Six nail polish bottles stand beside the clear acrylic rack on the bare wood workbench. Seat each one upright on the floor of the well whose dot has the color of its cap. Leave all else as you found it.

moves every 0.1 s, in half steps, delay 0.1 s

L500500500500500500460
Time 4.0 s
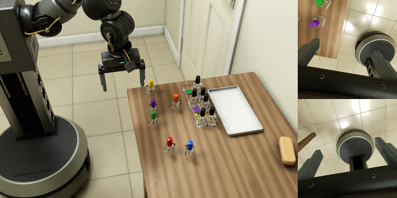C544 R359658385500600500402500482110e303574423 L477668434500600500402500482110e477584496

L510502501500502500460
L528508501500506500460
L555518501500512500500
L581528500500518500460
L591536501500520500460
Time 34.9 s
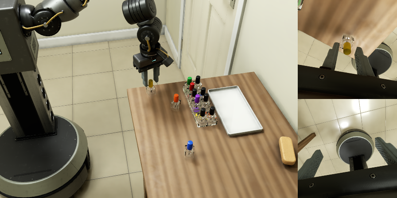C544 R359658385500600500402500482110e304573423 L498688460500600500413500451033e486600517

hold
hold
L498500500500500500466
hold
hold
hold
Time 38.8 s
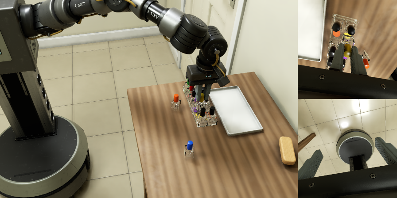C544 R359658385500600500402500482110e304573423 L540679430498600500402498481014e481604465

L498500500
L498504498
L498508498
L500510500
L500512500
L500512502
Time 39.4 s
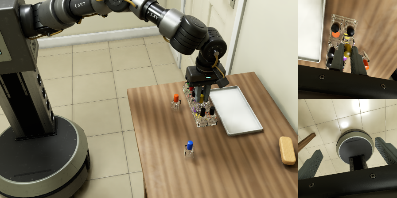C544 R359658385500600500402500482110e304573423 L540680430498600500402498481014e481605465

L498512500
L498512500
L500512500
L500512500
L500512500
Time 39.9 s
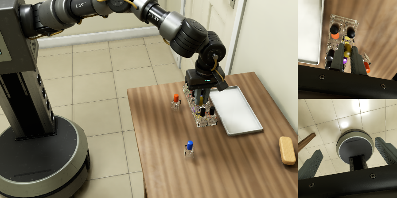C544 R359658385500600500402500482110e304573423 L540684430498600500402498481014e482606465

L498512500
L500512500
L500512500
L500512500
L498512500
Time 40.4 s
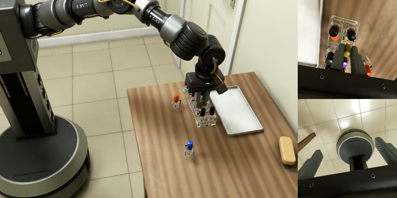C544 R359658385500600500402500482110e304573423 L540686430498600500402498481014e483607466

L498512500
L498510500
L500508500
hold
hold
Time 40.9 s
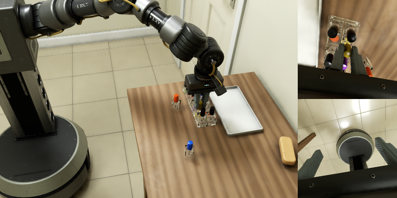C544 R359657385500600500402500482110e304573423 L539688430498600500402498481014e483608466

L502502500500500500500
hold
hold
hold
L500500500
hold
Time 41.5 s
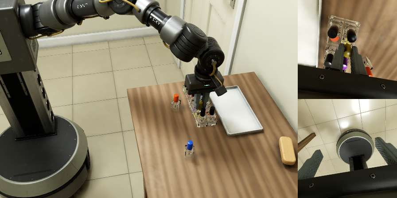C544 R359658385500600500402500482110e304574423 L539688430498600500402498481014e483608466

hold
hold
L500500500500500500510
L500500500500500500506
hold
